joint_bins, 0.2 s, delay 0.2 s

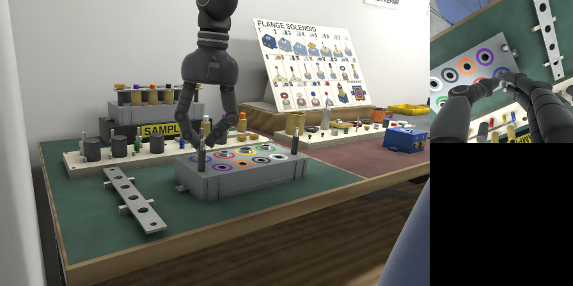R joints 116 15 -107 121 -67 13 136, 589 79 99, 5 4 -100, 50 87 6, 7, tips 0 -15 176, 15 13 178, -15 16 178. Torso joints 604. Base. Camera 55 386 268, 81 -51 -28, -52 -85 4

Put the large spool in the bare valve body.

127 128 127 128 128 126 128 0 128 128 128 128 128 128 128 128 128 128 128 128 128
